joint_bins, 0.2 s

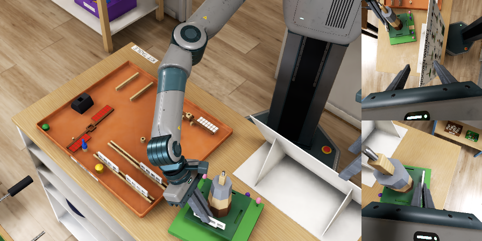R joints 85 17 -104 35 -50 68 105, 832 -140 925, 5 50 -87, 99 -12 -1, 5. L joints 96 36 -80 87 -77 94 137, 660 169 1131, -2 -22 -98, -99 12 0, 80. Torso joints 745. Base. Camera 1408 9 2042, -60 -24 -77, -38 93 1

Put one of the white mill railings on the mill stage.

128 128 128 128 128 128 128 0 128 128 128 128 128 128 128 160 128 128 128 128
